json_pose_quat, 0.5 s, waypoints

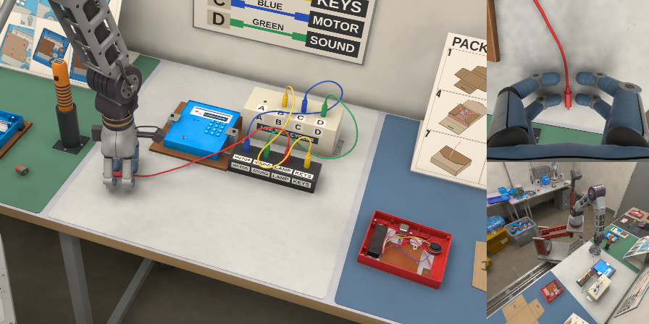R 524 -379 -3, 0 0 -100, -92 39 0, 21, tips 19 -18 130, 18 19 130, -18 19 130, -18 -18 130. Base. Camera -468 -190 945, 68 -31 -67, -37 -93 6
{"arm": {"position": [0.524, -0.379, -0.003], "rotation": [0.000, 0.554, -0.832, -0.001], "gripper": 0.021, "thumb": [0.019, -0.018, 0.130], "index": [0.018, 0.019, 0.130], "middle": [-0.018, 0.019, 0.130], "ring": [-0.018, -0.018, 0.130]}, "base": [0.000, 0.000, 0.000]}

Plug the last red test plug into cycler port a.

{"arm": {"position": [0.524, -0.378, -0.006], "rotation": [0.001, 0.554, -0.832, -0.001], "gripper": 0.008, "thumb": [0.019, -0.012, 0.131], "index": [0.018, 0.012, 0.130], "middle": [-0.018, 0.011, 0.130], "ring": [-0.018, -0.011, 0.130]}}
